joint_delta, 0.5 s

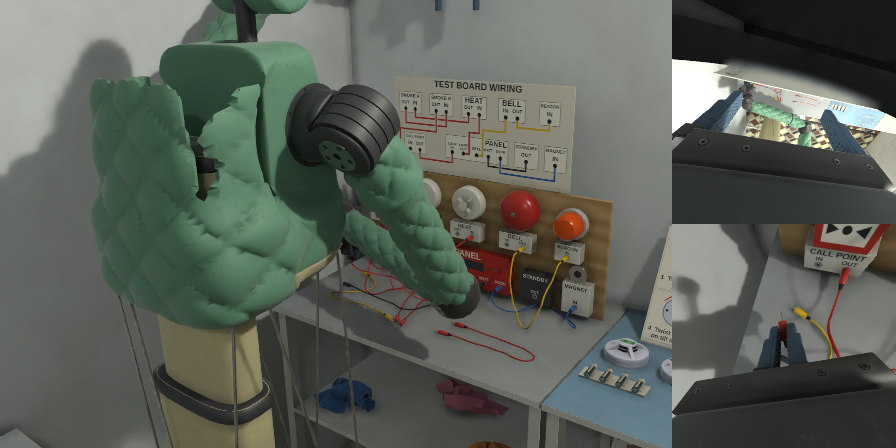R joints 34 5 -72 94 8 -73 48, 659 275 86, 52 29 -81, 47 -88 -1, 11. L joints 125 18 -108 68 123 -97 47, 882 38 812, 0 0 -100, 0 -100 0, 110. Torso joints 922. Camera -861 -1030 921, 70 63 -34, 65 -76 -6

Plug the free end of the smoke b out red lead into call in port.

R491421555341361458690489 L500498500499500500501500
